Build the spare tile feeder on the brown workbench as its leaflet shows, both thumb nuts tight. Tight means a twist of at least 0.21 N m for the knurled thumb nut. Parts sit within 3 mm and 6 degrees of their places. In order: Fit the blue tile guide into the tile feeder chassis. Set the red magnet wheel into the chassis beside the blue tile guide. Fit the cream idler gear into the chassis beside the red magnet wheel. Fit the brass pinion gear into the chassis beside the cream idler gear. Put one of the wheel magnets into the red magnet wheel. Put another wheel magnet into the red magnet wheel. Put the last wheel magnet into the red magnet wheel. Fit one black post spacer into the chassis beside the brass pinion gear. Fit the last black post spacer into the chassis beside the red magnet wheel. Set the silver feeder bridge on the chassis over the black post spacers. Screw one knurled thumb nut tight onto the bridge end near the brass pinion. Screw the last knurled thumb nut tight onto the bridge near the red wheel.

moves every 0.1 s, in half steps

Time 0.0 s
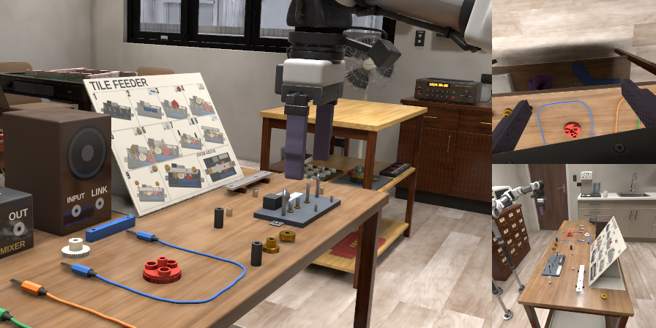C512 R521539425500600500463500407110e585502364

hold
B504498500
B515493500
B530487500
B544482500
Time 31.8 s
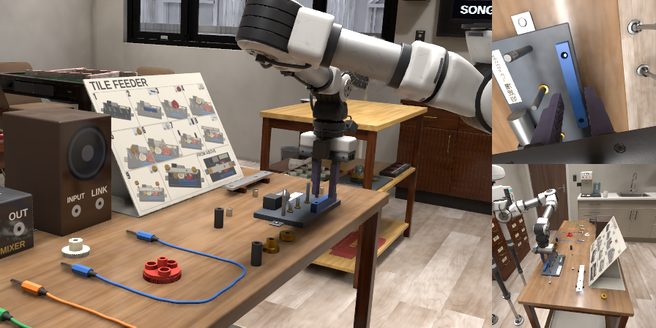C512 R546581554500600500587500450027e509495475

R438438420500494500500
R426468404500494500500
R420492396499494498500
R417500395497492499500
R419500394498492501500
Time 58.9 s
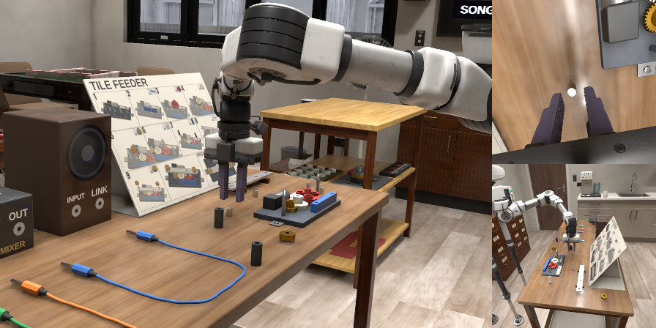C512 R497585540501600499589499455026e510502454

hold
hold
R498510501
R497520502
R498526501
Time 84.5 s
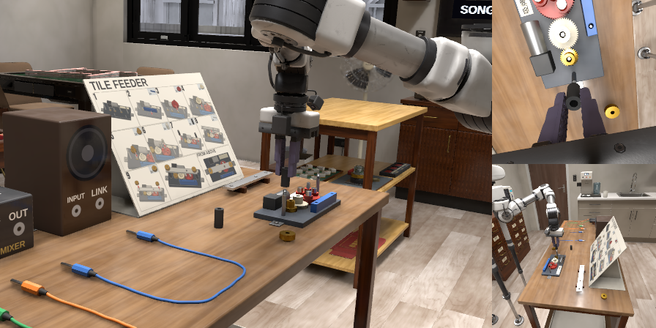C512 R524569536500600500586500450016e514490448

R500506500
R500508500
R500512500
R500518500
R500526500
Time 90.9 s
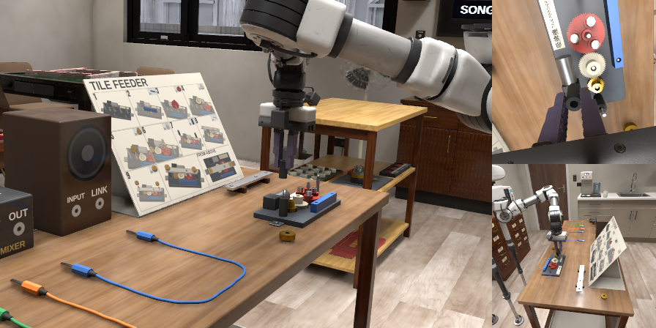C512 R526568555499600499586500449016e511491469

R589500586502498499500
R575500573
R560500558
R541500537
R524500523
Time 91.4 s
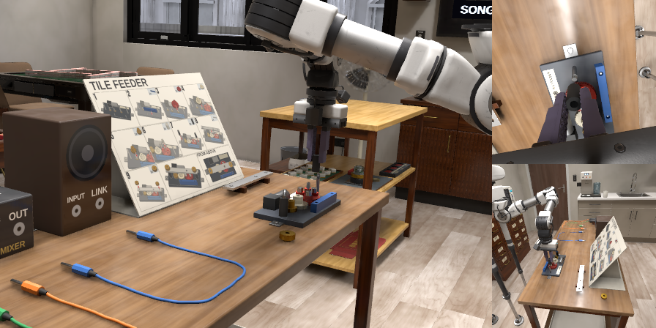C512 R544568572500600500586500450016e513491490

R510500510
hold
R500500500
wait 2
R500502500
R500506500
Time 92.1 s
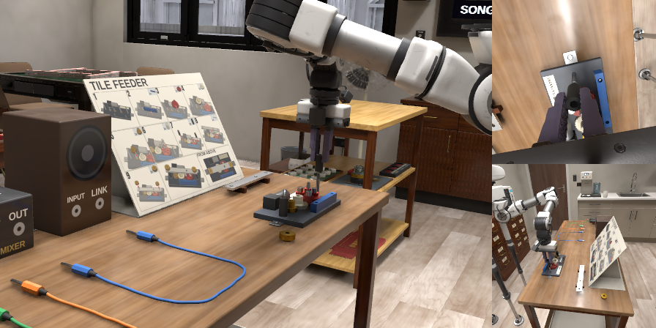C512 R545569574500600500586500450016e513491491

R500510500
R500512500
R500518500
R500526500
R500536500
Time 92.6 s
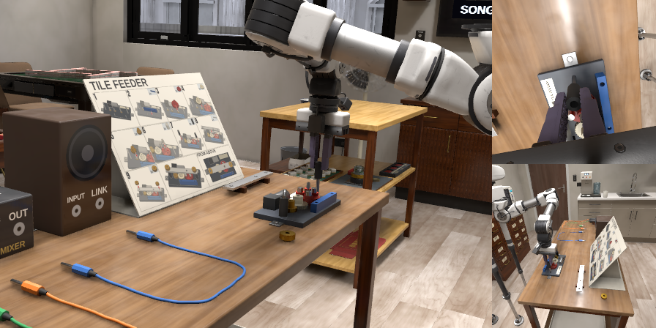C512 R545574574500600500586500450016e513493492

R500544500
R500548500
R500542500
R498528501
R500516500
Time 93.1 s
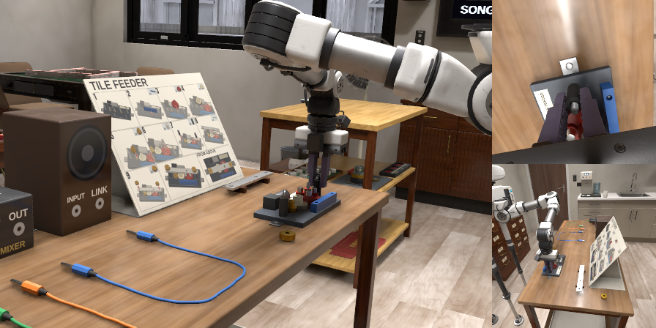C512 R545583574500600500586500450016e512498494

hold
hold
hold
R500500500500500500524
hold
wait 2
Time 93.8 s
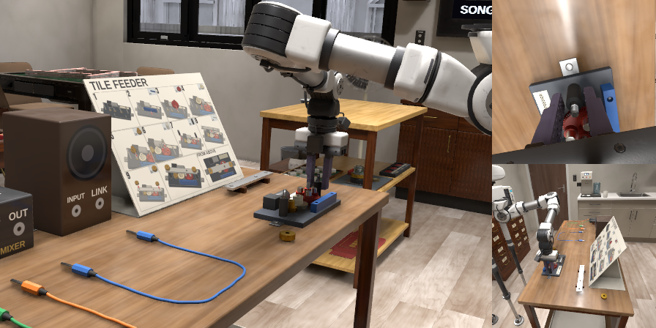C512 R545584574500600500586500450033e512499494

hold
hold
R500496500
R500476500
R500454500
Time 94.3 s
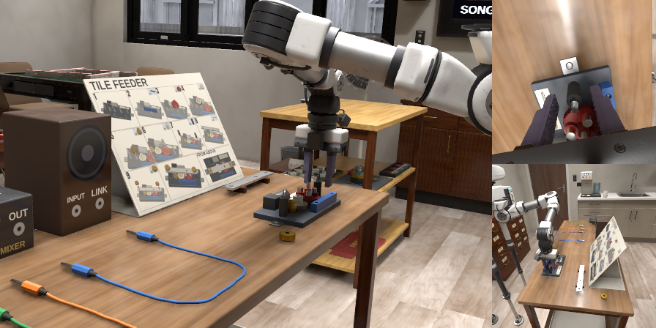C512 R545581574500600500586500450040e512498494

R497442502
R490444506
R465464524
R440486545
R418500562
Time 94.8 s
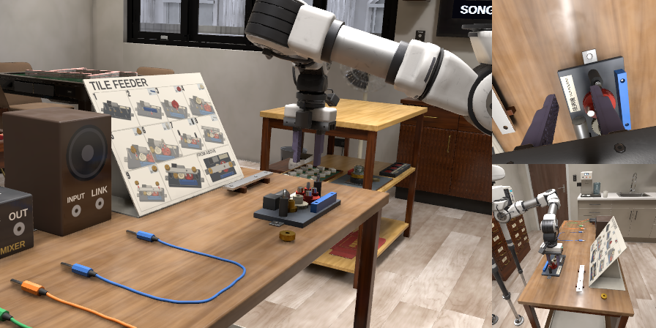C512 R537571580500600500586500450040e513494494

R404502569
R397502573500498500500
R398508572
R407532567
R422554557
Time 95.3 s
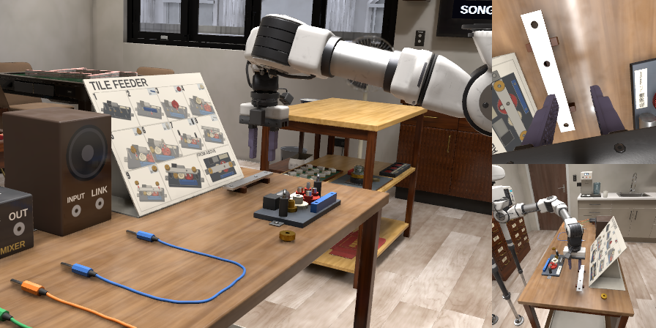C512 R511576598500600499587499451040e516503508

R449560535
R476550518
R491530505
hold
hold
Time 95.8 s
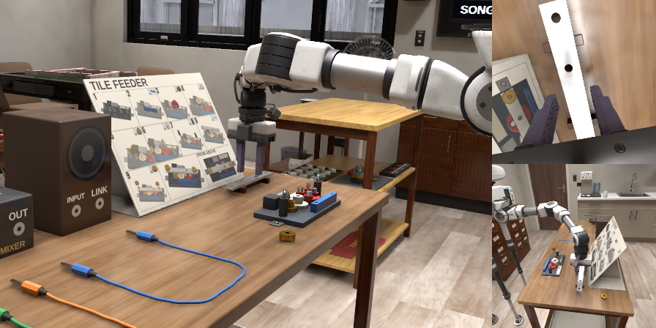C512 R506584602500600500587500450040e517510513

hold
R500510500500502500500
R500522500
R502528499
R500526500
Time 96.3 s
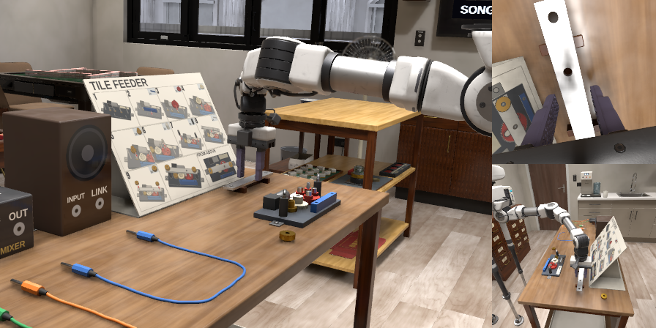C512 R507588602500600500586500450040e517512514

R500520500
R500514500
hold
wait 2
R500500500500500500460
hold
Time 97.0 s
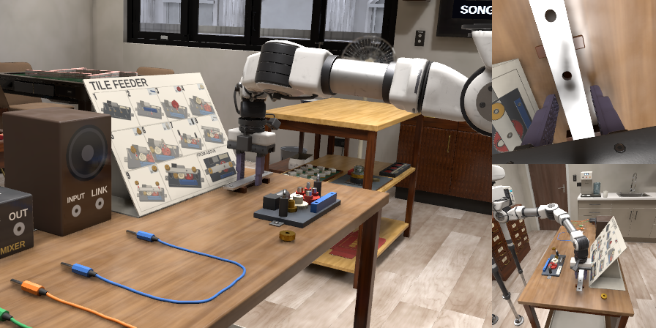C512 R506591602500600500586500450040e517514514

hold
hold
hold
hold
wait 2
R500486500
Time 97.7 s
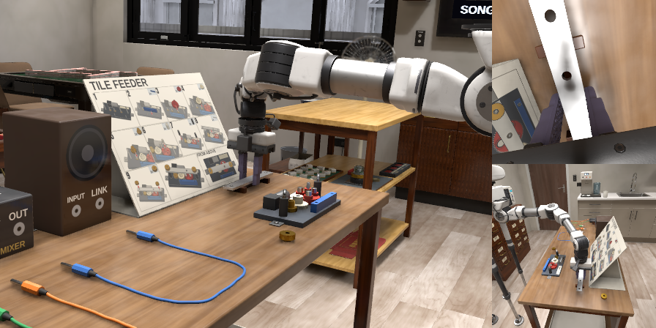C512 R507591602500600499586500450027e517514514

R499462498
R507438487
R521424468
R533434445
R543464426
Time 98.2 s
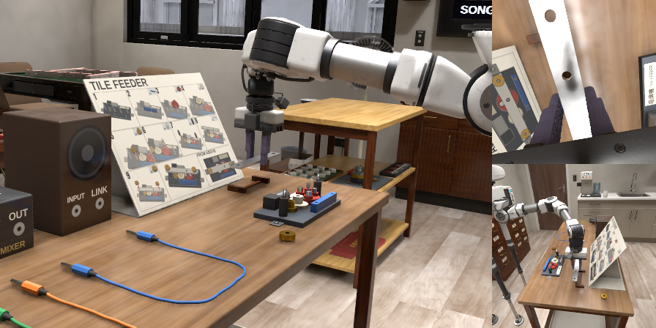C512 R511576594499600500586501450027e515504506

R549490416
R552500412
R554500411
R554500411
R551500415
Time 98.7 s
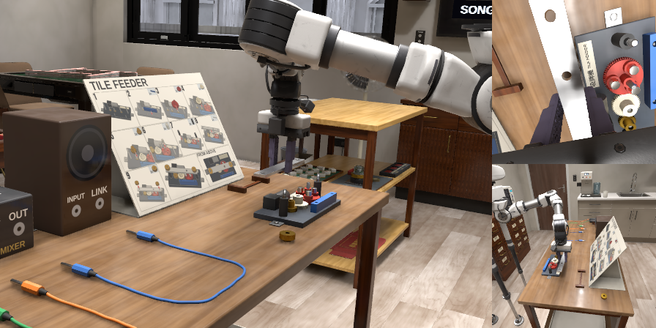C512 R525575571500600500586500450027e510497486

R547500419
R542500431
R533500445
R523502460
R515500473
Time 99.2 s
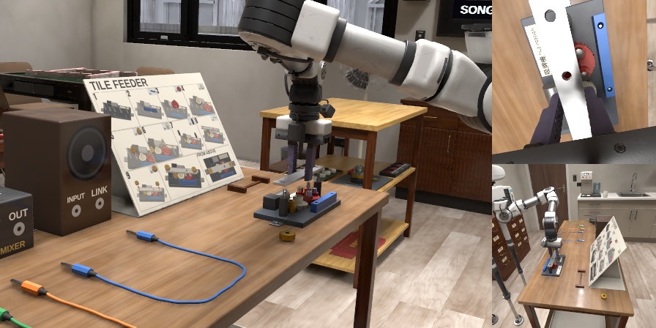C512 R534575556500600500586500450027e510493472

R508500486
R504500495
hold
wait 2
R501500497
R503502496
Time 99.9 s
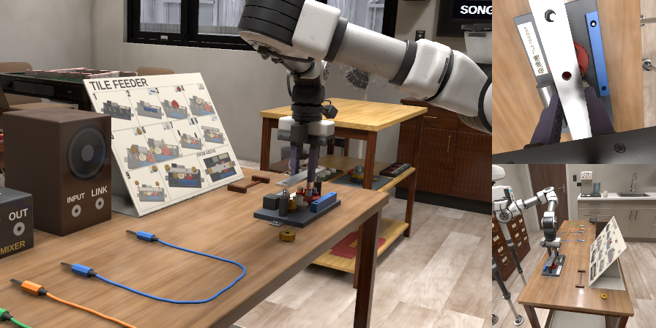C512 R535575555500600500586499450027e510493471

R502506499501498502500
R500508500
R500510500500500500500
R500510500
R500512500
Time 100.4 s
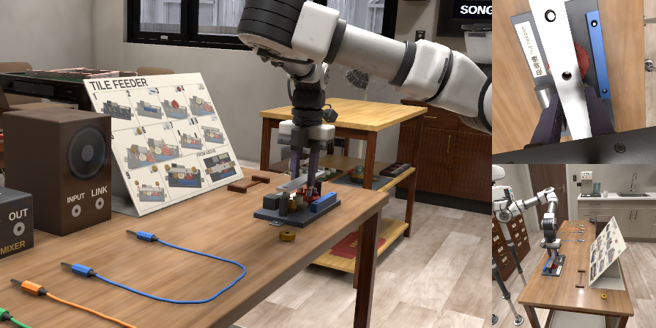C512 R535578555500600500587500450027e510494471

R500512500
R500512500
R500510500
R500510500
R500510500
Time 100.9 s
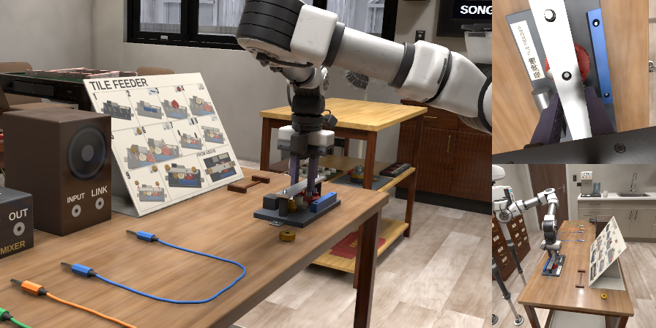C512 R535581555500600500587500450027e509495472

R500508500
hold
hold
hold
R500500500500500500515
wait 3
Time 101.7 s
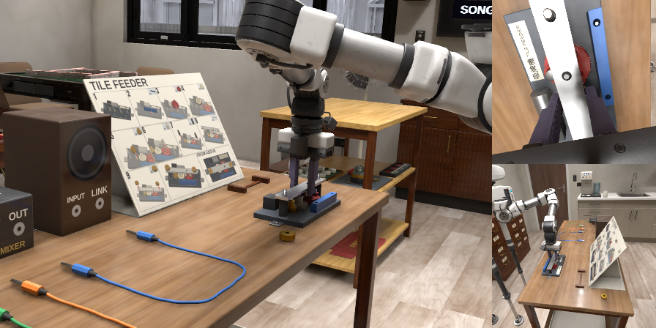C512 R535582555500600500587500450037e509496472

hold
hold
R500488500
R500466500
R500452491500494500500
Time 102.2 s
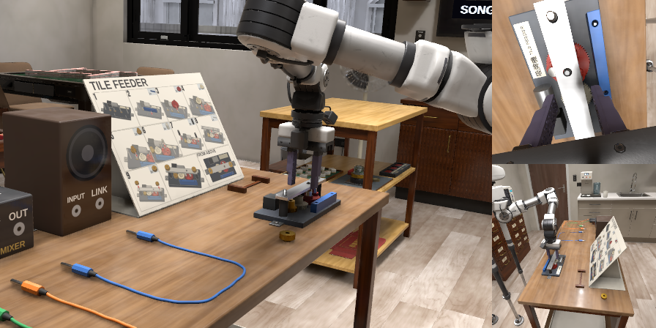C512 R535577555500600500587500450042e510494471

R495454475500480500500
R488468449500458500500e506492440
R480484415500430500500e508506404
R474498391500408500500e520498379
R472506379500398500500e536484375
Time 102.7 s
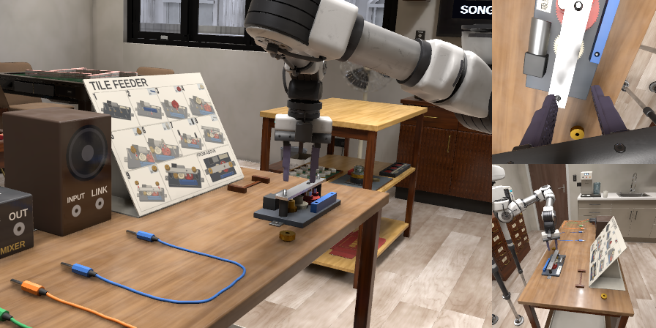C512 R530572535500600500600500505042e513491452

R472522376498398501500e537514370
R473550378498398501500e539538373
R476566394500410500500
R482558423500434500500
R490540453500460500500
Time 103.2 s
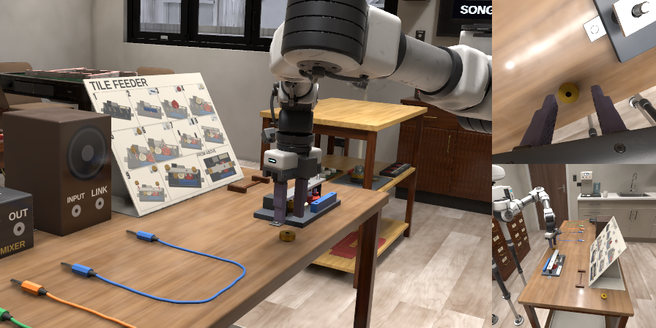C512 R524584509500600500569500572042e523497424

R496520480
R497506495498496501500
hold
hold
R502510499
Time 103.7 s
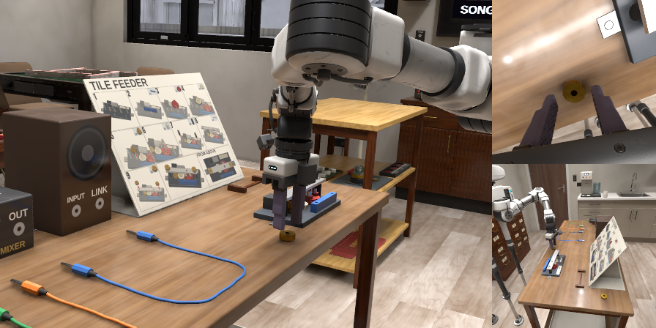C512 R524586508500600500566500575042e524498422

R501522497
R500526500
R500524500
R500518500
R500512500
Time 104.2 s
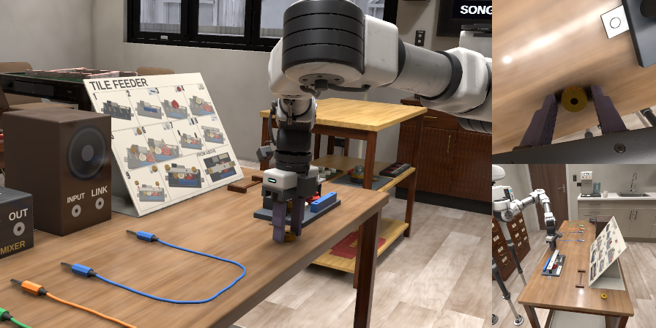C512 R524591507500600500566500575042e522501423

hold
R500502500
hold
hold
R500500500500500500460
R500500500500500500460
R500500500500500500460
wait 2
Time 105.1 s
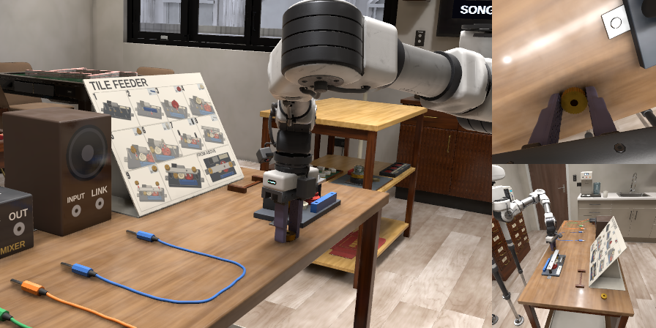C512 R524592507500600500566500575030e522501423

R500500500500500500470
R500496500
R500474500
R499446507500494500500
R499422535500470500500
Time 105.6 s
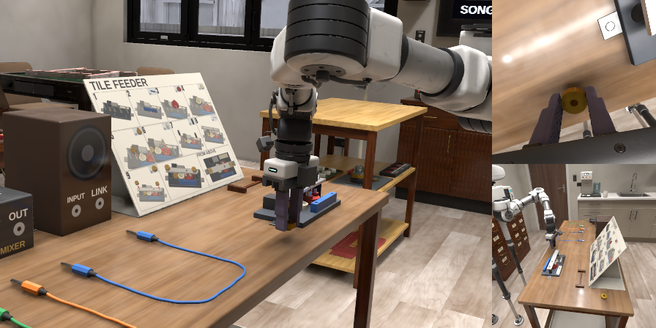C512 R524585509499600500563500578029e523498422

R499412569500444500500
R499428601500418500500
R500456616500406500500
R501488600502420499500
R499508569502444499500
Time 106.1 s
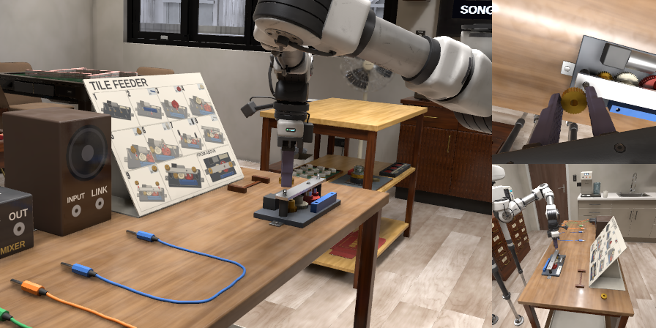C512 R524572533500600500500500600029e515489445

R498512533500470500500
hold
R500502500501498502500
R499500498
hold
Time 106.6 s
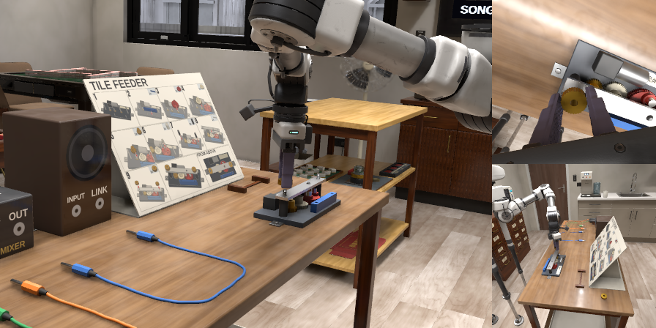C512 R523574536500600500491500600029e514489449

hold
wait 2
R501504502
R501506502
R500510500
R500510500
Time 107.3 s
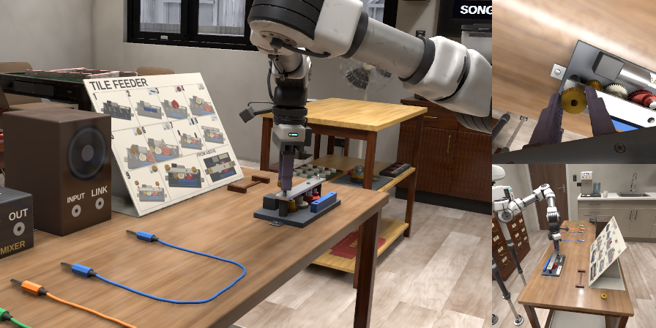C512 R523575536500600500491500600029e514490450

R500512500
R500512500
hold
hold
R500502500500548500500
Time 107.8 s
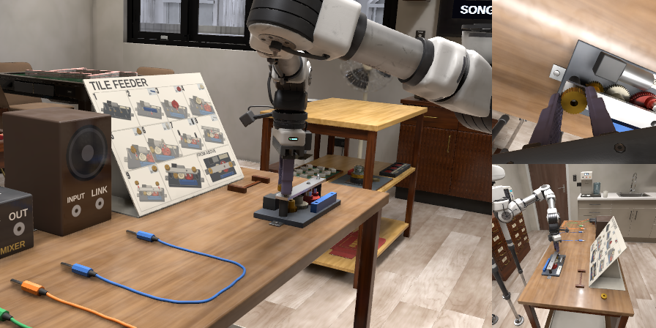C512 R524577536500600500494500600029e513491450

R500502500500596500500
R500502500499618498500
R500502500499620498500
R500502500499622498500
R500502500500622500500
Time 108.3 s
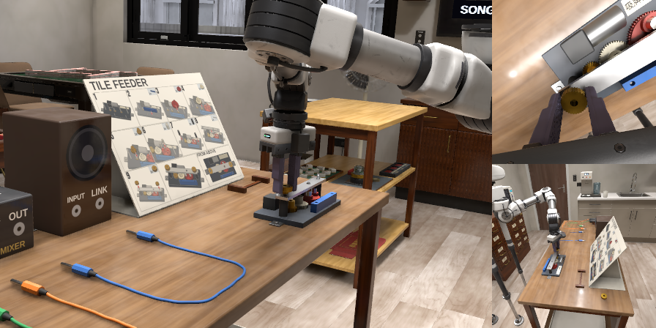C512 R524577536500600500584500554029e512496449

R500502500500622500500
R500502500499620498500
R500502500499620498500
R500502500500622500500
R500502500500622500500
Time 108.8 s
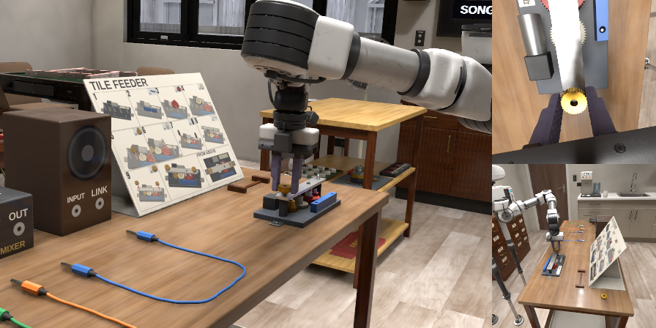C512 R524577536500600500587500451029e511500448

R500502500499620498500
R499502498499620498500
R499502498499620498500
R499502498499620498500
R499502498500620500500
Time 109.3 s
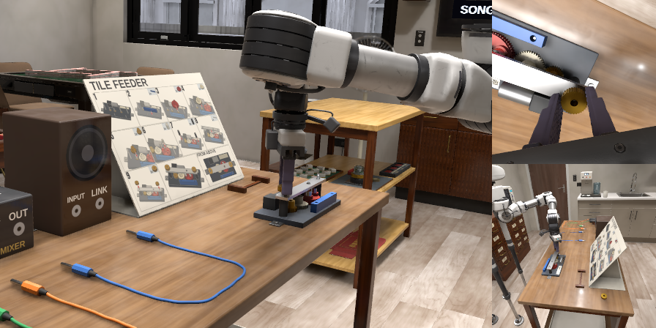C512 R524577536500600500498500400029e511503447

R499502498500620500500
R499502498498620501500
R499502498500620500500
R499502498499620498500
R499502498498620501500
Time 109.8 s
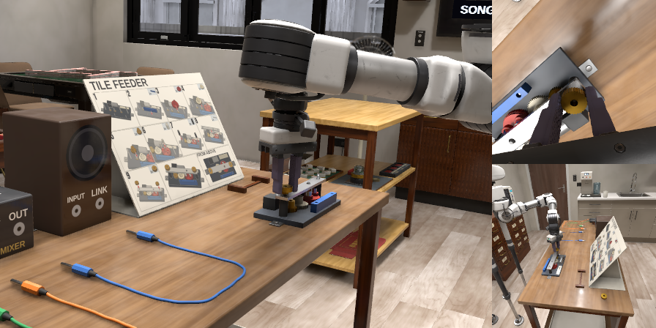C512 R524577536500600500411500455029e511506447

R497502499500612500500
R499502498500572500500
R499502498498528501500
hold
R499500498500500500500
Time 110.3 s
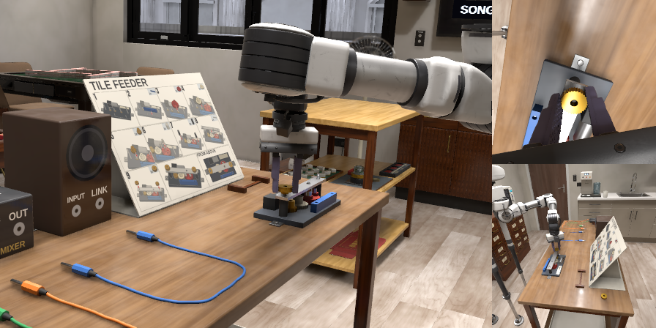C512 R524577536500600500400500497029e510507447

R499500498500500500500
hold
R499502498500498500510
R499502498500498500509
hold
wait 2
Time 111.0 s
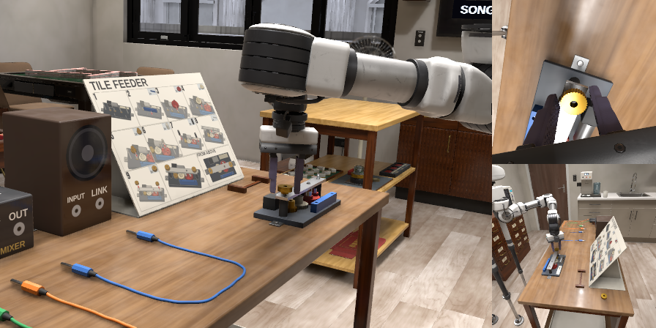C512 R524577535500600500400500497038e510507446

hold
R500498500500492500500
R500500500498452501500e498504501
R501500502498406501500
R501500502500384500500
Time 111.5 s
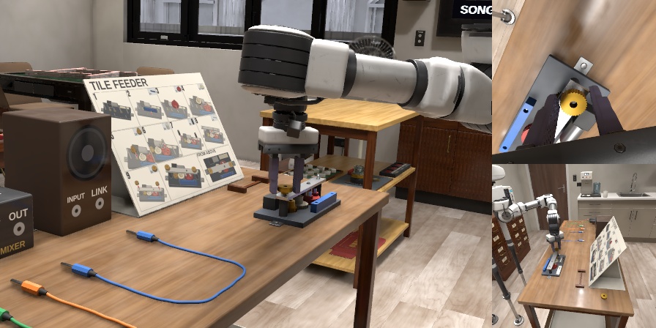C512 R524577536500600499407500464038e510508447

R498500501501380502500
R500500500501378502500
R500500500500378500500
R500500500500378500500
R500500500500378500500
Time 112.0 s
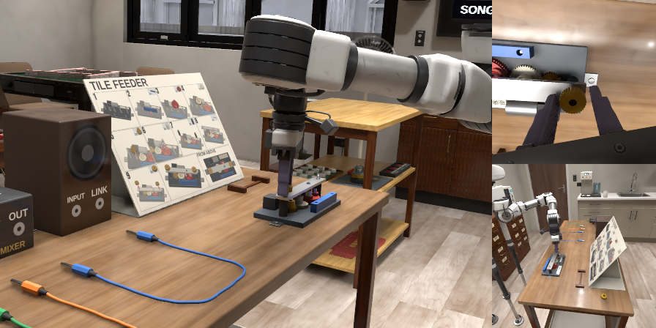C512 R524577536500600500489500401038e511504447

R501500502500378500500
R500500500500378500500
R500500500501378502500
R500500500501378502500
R500500500500378500500e502490503
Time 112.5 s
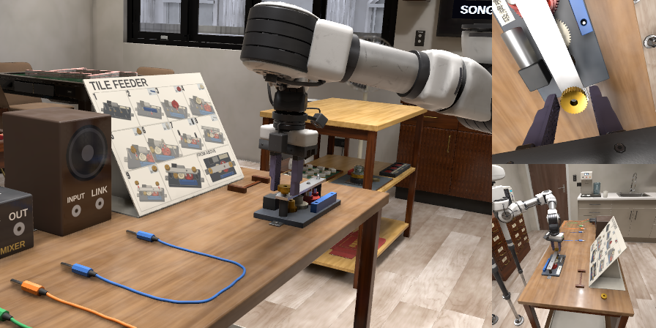C512 R524577536500600500584500445038e511501448

R500500500500378500500
R500500500501378502500
R500500500501380502500
R500500500500380500500
R501500502500378500500e502488503
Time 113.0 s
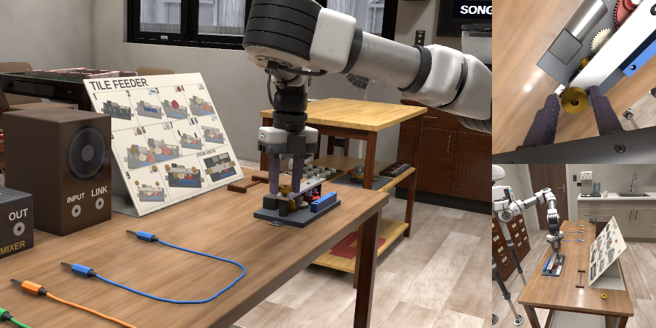C512 R524577536500600500587500549038e512497449

R500500500500378500500
R500500500500378500500
R500498500501378502500
R500500500501378502500
R500500500500378500500
